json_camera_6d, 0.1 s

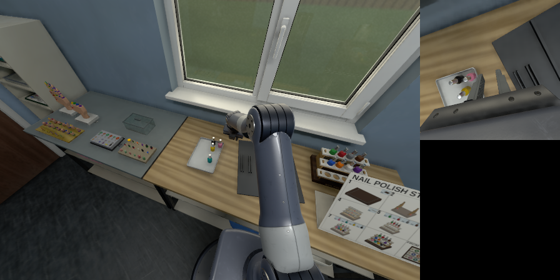R 143 -13 919, 12 38 92, 93 27 -24, 28. Base. Camera 810, 0 -66 -75
{"arm": {"position": [0.143, -0.013, 0.919], "rotation": [0.335, -0.886, 0.321, 0.934, 0.267, -0.236], "gripper": 0.028}, "base": [0.000, 0.000, 0.000]}

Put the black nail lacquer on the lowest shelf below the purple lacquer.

{"arm": {"position": [0.091, -0.020, 0.934], "rotation": [0.335, -0.886, 0.320, 0.935, 0.269, -0.232], "gripper": 0.028}, "base": [0.000, 0.000, 0.000]}
